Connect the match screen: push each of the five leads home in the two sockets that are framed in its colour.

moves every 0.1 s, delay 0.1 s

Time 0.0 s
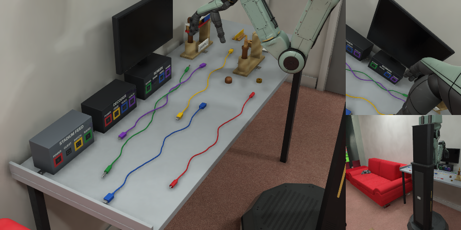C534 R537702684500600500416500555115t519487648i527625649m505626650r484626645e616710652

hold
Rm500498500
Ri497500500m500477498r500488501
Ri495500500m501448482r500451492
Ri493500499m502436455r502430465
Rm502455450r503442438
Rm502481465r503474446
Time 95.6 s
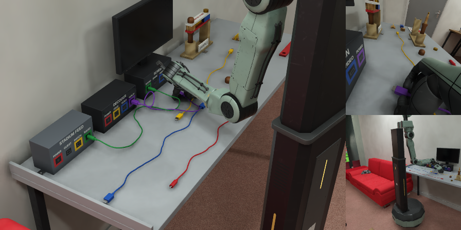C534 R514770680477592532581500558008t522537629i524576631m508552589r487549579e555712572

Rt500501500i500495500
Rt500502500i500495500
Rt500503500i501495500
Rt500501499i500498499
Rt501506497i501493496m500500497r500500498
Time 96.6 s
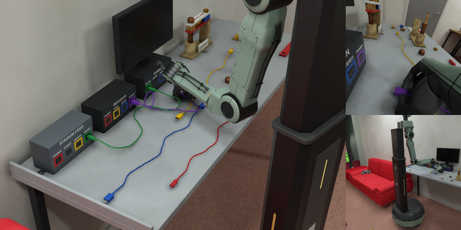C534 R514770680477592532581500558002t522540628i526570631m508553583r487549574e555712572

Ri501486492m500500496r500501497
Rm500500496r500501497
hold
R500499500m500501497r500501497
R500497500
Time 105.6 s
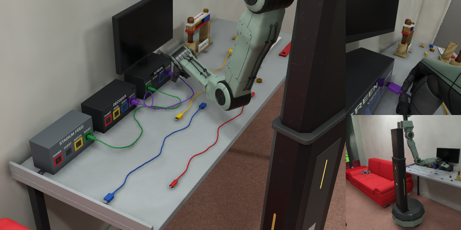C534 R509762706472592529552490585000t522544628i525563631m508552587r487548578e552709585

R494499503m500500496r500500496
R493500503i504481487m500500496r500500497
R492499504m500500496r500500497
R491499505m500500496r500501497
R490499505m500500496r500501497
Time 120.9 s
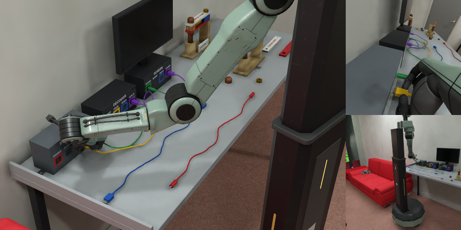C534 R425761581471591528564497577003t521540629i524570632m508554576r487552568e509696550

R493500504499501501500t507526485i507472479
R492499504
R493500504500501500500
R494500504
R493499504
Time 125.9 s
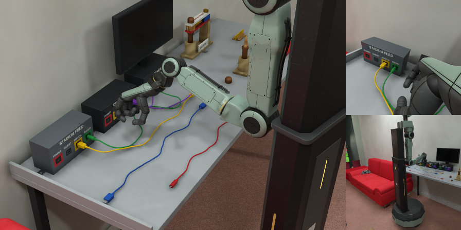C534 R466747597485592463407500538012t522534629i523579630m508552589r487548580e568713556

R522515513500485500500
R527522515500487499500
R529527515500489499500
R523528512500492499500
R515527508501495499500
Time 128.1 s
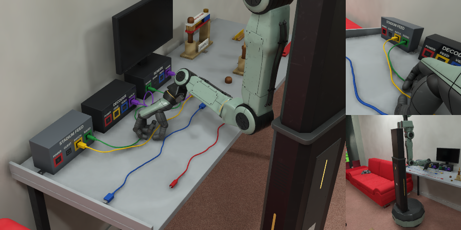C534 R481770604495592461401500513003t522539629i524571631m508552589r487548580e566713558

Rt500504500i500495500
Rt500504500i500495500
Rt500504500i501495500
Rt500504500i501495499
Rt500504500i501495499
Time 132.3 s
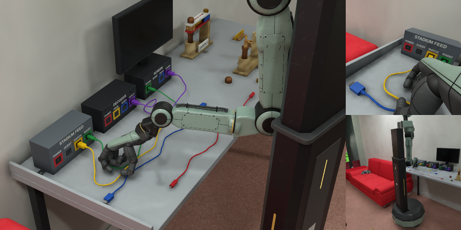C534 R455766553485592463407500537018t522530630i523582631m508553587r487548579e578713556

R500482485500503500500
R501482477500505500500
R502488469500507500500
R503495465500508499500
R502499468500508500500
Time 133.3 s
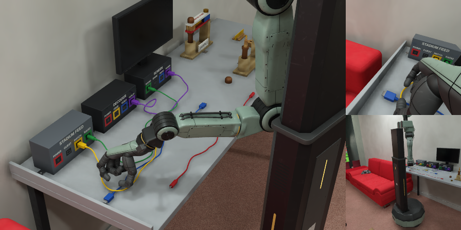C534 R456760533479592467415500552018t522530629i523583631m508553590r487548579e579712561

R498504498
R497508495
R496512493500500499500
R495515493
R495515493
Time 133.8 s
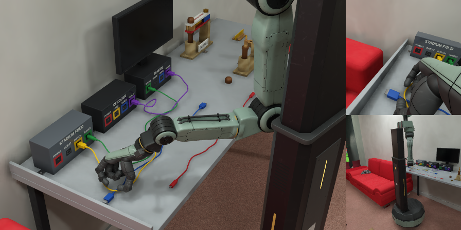C534 R454765530480592467415501552018t522530629i523583631m508553590r487548579e576713561

R496512493
R497509495
R498507497
R498505497
R499504498
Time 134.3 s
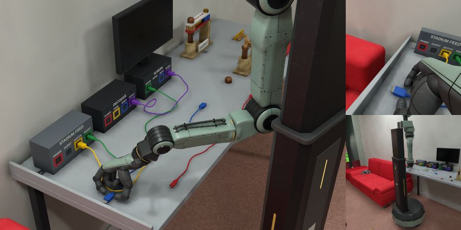C534 R452770527480592466415501552018t522530629i523583631m508553590r487548579e573713560

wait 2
R500500500
hold
Rt500502500i500498500
Rt500505500i500495500
Ri500495500
Ri500495500
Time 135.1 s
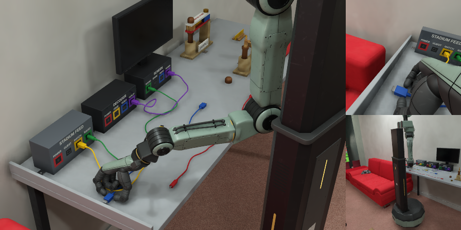C534 R452770527480592466415500552012t522534629i523579631m508553590r487548579e573713560

Ri501495500
Rt500501500i501495500
Rt500502500i501495500
Rt500503500i500495500
Rt500499499i500499499
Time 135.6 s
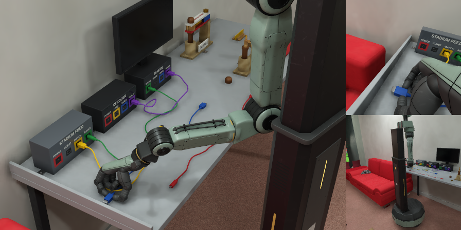C534 R452770527480592466415500552007t522536629i524572631m508553590r487548579e573713560

Rt501506497i501494497m500500498r500500499
Rt501512495i502489494m500499496r500500496
Rt502515494i503486493
Rm500500496r500500496
Rt501514494i502486493m500500496r500500497
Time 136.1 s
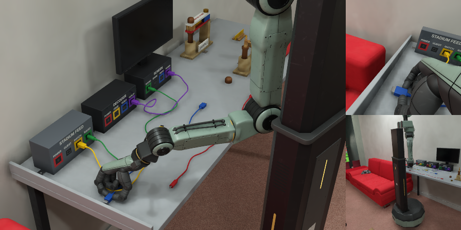C534 R452770527480592466415501552004t522538628i526571631m508552585r487549575e573713560

Rm500500496r500500497
Rt502515493i502485492m500500496r500501497
hold
Rm500500496r500501497
hold
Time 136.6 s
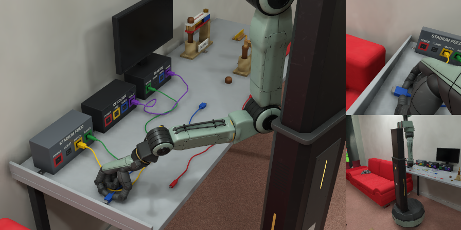C534 R452770527480592466415500552005t522538628i524572631m508552579r487550571e573713560

R500498500m500501497r500501497
R500495500
R500489500500502500500
R500484500500505500500m500501499r499501499
R501480502500509500500
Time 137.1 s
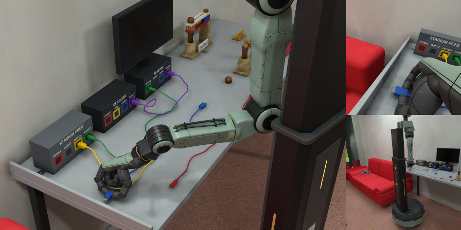C534 R452766527479592467417501555005t522538628i524572631m508553576r487551568e573713561

R502476506500513500500
R504476515500516500500
R506477525500518500500
R508478536501518500500
R509480545501518500500
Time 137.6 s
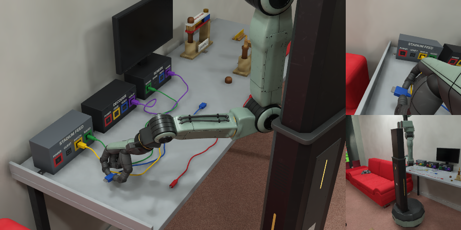C534 R455753538469592475437500578006t522538628i524572631m508554576r486551567e575713561

R509483548500518499500
R509486548500519499500
R509490548501519500500
R510494548501519500500
R510498548501519499500
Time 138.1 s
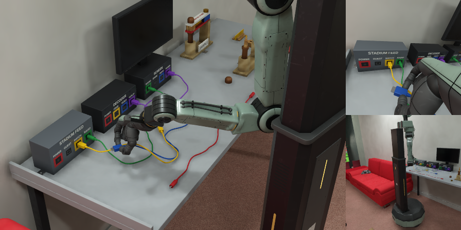C534 R460746568462592488471501596006t522538628i524572631m508554576r486551567e578713560

R509499548501519499500
R509500548501519500500
R509500548501519500500
R509500548501519500500
R509502548501519499500
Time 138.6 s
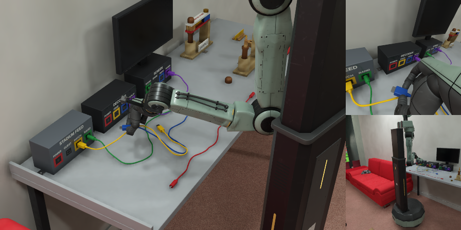C534 R466746595461592501506501600006t522538628i524572631m508554576r486551567e575713558

R509506548501519499500
R509509549502519500500
R509514549501519499500
R508518547501518499500
R506519544501517500500
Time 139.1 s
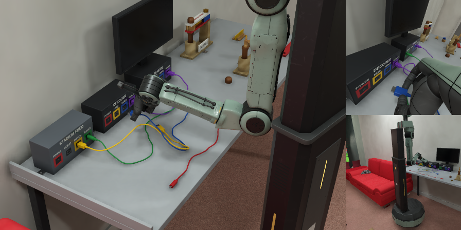C534 R470751619464592514537501593006t522538628i524572631m508554576r486551567e565713558

R503518539501514500500
R497517530501510499500
R492516522501506499500
R491512514501503500500
R492508507
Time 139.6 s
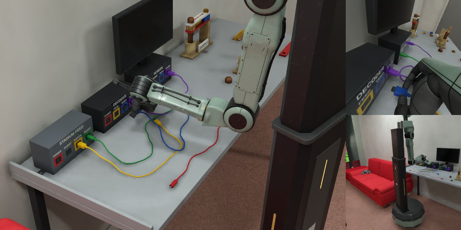C534 R469760634467592520552500585006t522538628i524572631m508554576r486551567e555713562

R495504503500500500500
hold
hold
hold
R495499504502502498500
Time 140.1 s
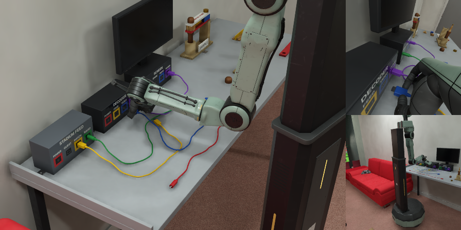C534 R467761635467592520552500585006t522538628i524572631m508554576r486551567e554712563

R489498508503504497500
R489499507
R493500504500501499500
R496499503500501500500
R496499503
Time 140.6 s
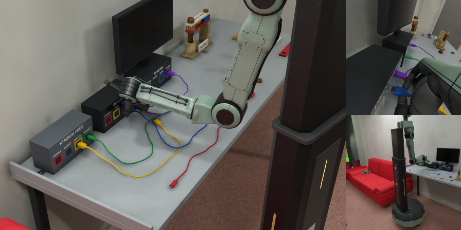C534 R463761638470592524556496583006t522538628i524572631m508554576r486551567e547711565

R496500502
R496500502
hold
hold
hold
hold
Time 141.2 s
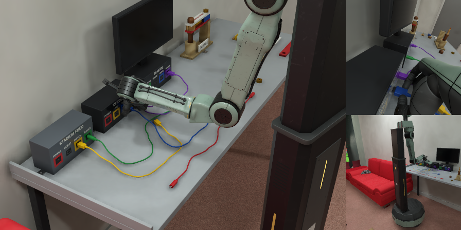C534 R462761639470592525556496583006t522538628i524572631m508554576r486551567e545711566

hold
R498500501t502518492i504482490
R497500501500501500500t503526486i506475484r500500501
R497500501500502500500t503527485i506474483
R497501501499502500500t504528484i506473482
R496501501499502500500r500500499
R496500502499502501500
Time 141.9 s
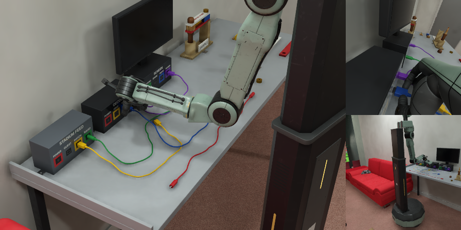C534 R462761639471592525559496581005t521538629i524572632m508554576r486552568e543710567

R495500503499502501500
R494500503500502500500
R493501503500502500500
R493501504
R492500504499501500500
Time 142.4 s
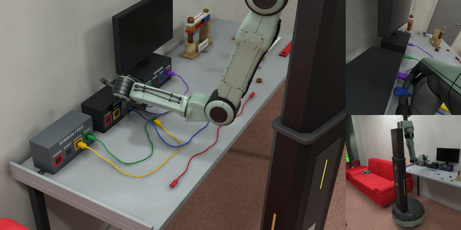C534 R461761639472592526563497578005t520539628i524572632m508554576r486551567e541710567

R491500504499501500500
R492501504500501500500
R493500503500502501500
hold
hold
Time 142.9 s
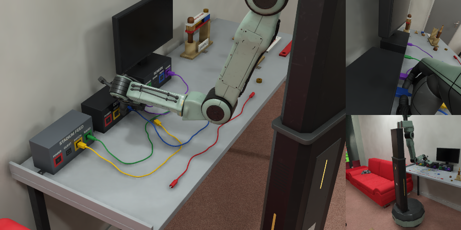C534 R460761640473592527566497575005t519539628i524572632m508554576r486551567e539709568

R494501503t505521489i505478486
R495501502t502507497i502492496
R496500501t500499500i501500500
R498500500i500501500
R499500499t500498500
R501499498i500501500
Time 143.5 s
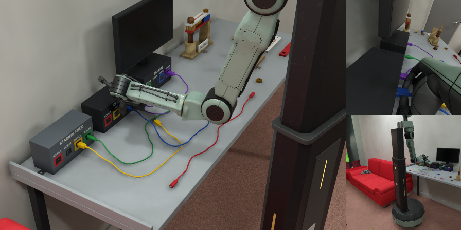C534 R460760640472592527565497576007t519538628i524574632m508554576r486551567e539709568

R504495497t501497500i500502499
R506490496t501494500i499507498m500499504r500499504
R508484494t502495501i499507498m500499507r500499506
R513479492t502497501i499504499m500500507r500499507
R521478488500503500500t502500501i500500499m500500507r501499507
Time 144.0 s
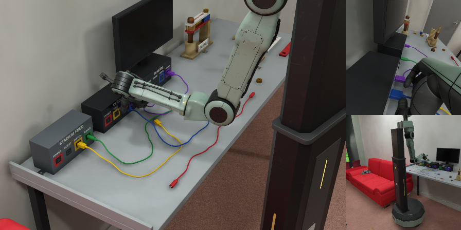C534 R465752636472592527566498575016t521532629i523582631m508553583r486550574e543710566

R529482484500508500500i500498500m500500506r501499506
R536492481500512500500m500499505r500499504
R540503479499515501500r500499502
R540516479499516501500r500499501
R536524481500515500500m500500501
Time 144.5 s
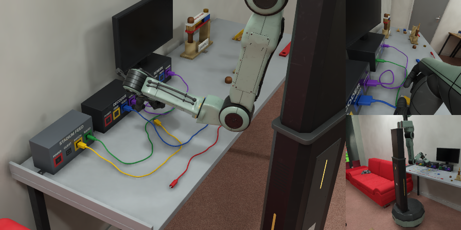C534 R483752626477592532581500559014t522533629i523580631m508552589r487548579e555713561

R528524486500511500500
R519519490499508500500
R509510495
hold
R500501500
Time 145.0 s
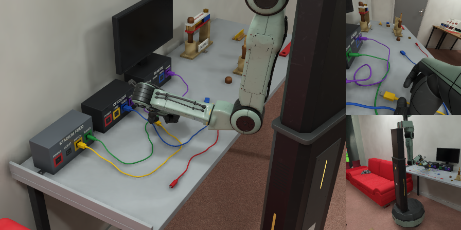C534 R492760622481592534587500549014t522533629i523580631m508552590r487548579e561713559

hold
hold
R500504502500499500500
R500508504500498500500
R500512506500496500500
R500515507500495500500
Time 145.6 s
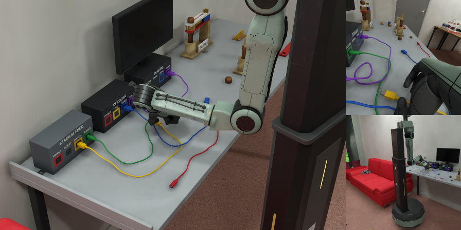C534 R492763623480592533585500552014t522533629i523580631m508552590r487548579e562713559

R500515506500497500500
R499512505500498500500
R498509504
R497507504
R497505504
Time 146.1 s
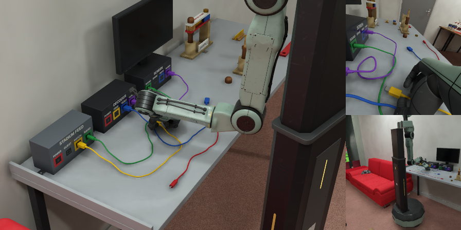C534 R491770626479592532584500555014t522533629i523580631m508552590r487548579e561713560

R496503504
R495501504
R496501503
Rt501499500
hold
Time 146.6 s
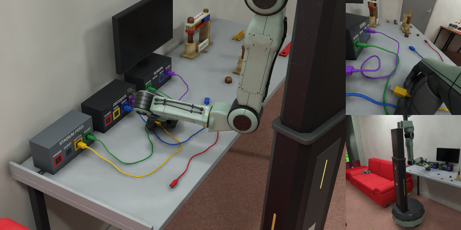C534 R490770628479592532583500555014t522533628i523580631m508552590r487548579e559713560

hold
Rt501503500i501496500
Rt501504500i501495500
Ri501495500
R500500500500500500500t500503500i500495500
Ri500495500
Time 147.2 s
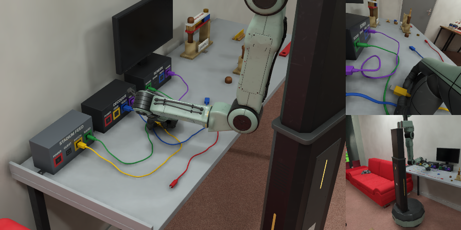C534 R490770628479592532583500555007t522536629i524574631m508552590r487548579e559713560

Rt500502500i500495500
Rt500503500i501495500
Rt500501499i500497498
Rt501508497i502492496m500500497r500501497
Rt502514494i503487493m500499496r500500496
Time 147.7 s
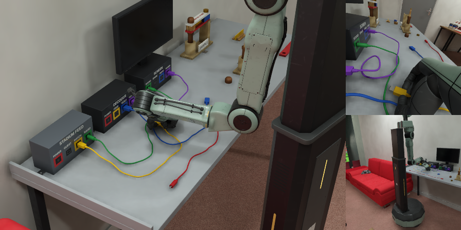C534 R490770628479592532583500555004t522538628i524570630m508552589r487548579e559713560

Rt502515493i503486492
Ri502485492m500500496r500500497
Rm500500496r500500497
Rm500500496r500500497
Rt502515494m500500496r500501497
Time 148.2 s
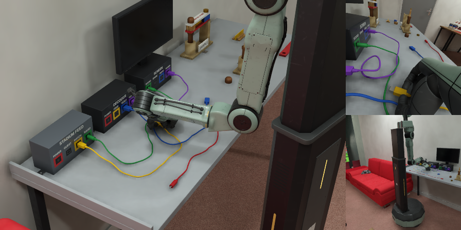C534 R490770628479592532583500555002t522539628i524570631m508552582r487548573e559713560

Rm500500496r500501497
R500499500
R500497500i503484491m500501497r500501497
R500493501
R500487501500499500500
